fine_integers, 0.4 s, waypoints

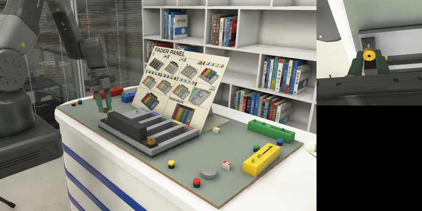R 393 2 92, 0 -20 -98, 100 -1 0, 24. Base. Camera -119 -880 465, 62 70 -34, 75 -67 -1
39335,192,9222,21264,21031,-2218,2421,0,0,0

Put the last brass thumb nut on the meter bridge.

39236,158,7974,21231,21053,-2236,0,-1,3,7
